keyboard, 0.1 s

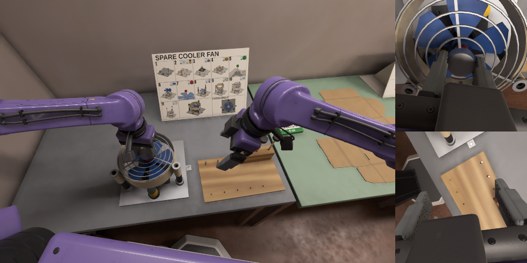R 74 425 249, -37 93 6, 18 0 98, 94. L -172 514 290, 0 100 0, 99 0 -13, 38. Base. Head 8 54. Camera 679, 0 81 59, 100 0 0

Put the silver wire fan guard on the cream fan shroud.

L> r3 x10
